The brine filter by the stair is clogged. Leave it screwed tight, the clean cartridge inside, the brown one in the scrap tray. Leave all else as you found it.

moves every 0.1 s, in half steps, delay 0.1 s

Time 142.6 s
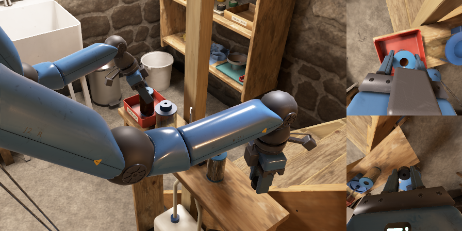C538 R554658379500600500518500402033e482597345 L480675497542590509519500402053e399618435

L498506498500500500531
hold
hold
hold
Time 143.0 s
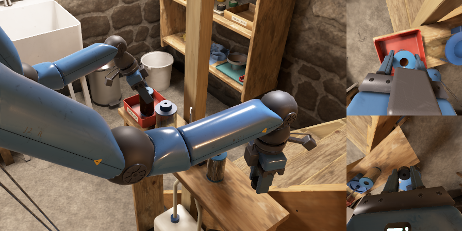C538 R554658379500600500518500402033e482597345 L480675497542590509519500402053e399618435

hold
hold
hold
hold
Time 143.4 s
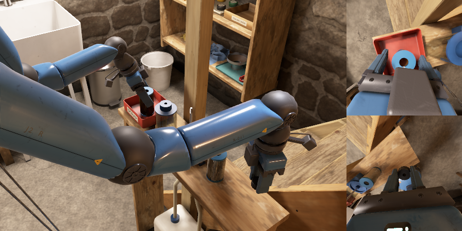C538 R554658380500600500518500402033e482597345 L480677496542591508519500402084e399618435

L498490500
L496478499
L492456497
L489428494
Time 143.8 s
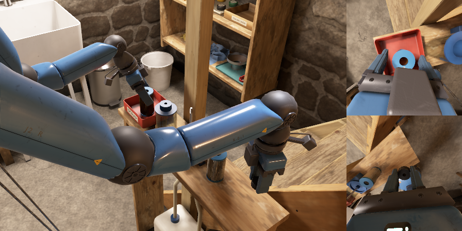C538 R554658379500600500518500402033e482597345 L479674496542590509519500402084e399618434

L492410485
L503406472
L518414454
L533430436
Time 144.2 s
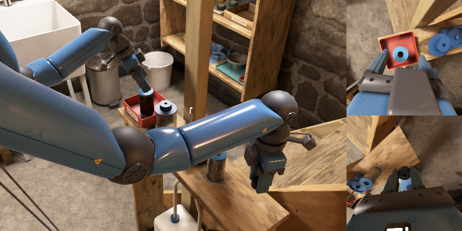C538 R554658380500600500518500402033e482597345 L478656493542590509520500402084e397618433

L547450425
L554470420
L558484416498500500500
L561492415
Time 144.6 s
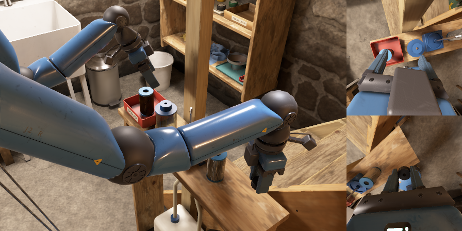C538 R554658380500600500518500402033e482597345 L487644477542590509520501402084e401618430

L560496417
L560498417
L561496415
L561496415
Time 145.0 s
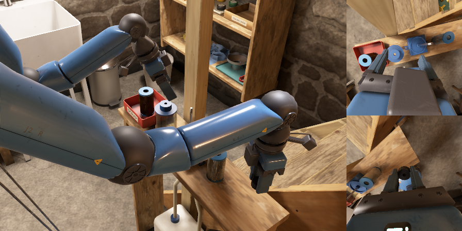C538 R554658380500600500518500402033e482597345 L501643459542591508520500402084e407617427

L560494417
L560494417
L560498417
L560502417
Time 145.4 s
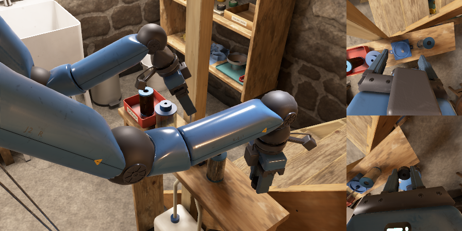C538 R554658380500600500518500402033e482597345 L515643440541591508520500402084e416614423

L558518420
L554540430
L545562449
L532578469
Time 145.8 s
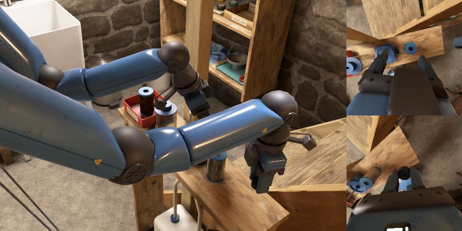C538 R554658379500600500518500402033e482597345 L528647423541591508520500402084e425610418

L517574485
L507554495
L502530500
hold
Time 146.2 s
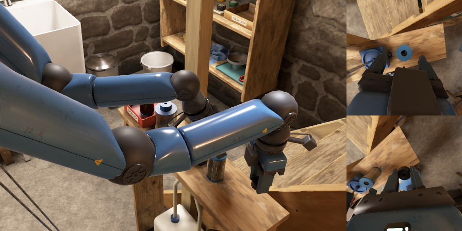C538 R554658380500600500518500402033e482597345 L533662418542591508520500402084e429608416

L498502502
hold
L500500500
hold
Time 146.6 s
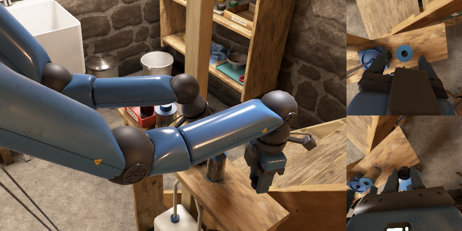C538 R554658379500600500518500402033e482597345 L533664418542590508520500402084e429608416

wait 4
L498498500
hold
hold
L504514501
L508528501
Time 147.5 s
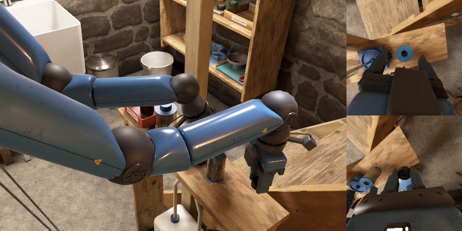C538 R554658380500600500518500402033e482597345 L533663418542590508519500402084e429608416

L510542502
L514550500
L512544500
L508532499
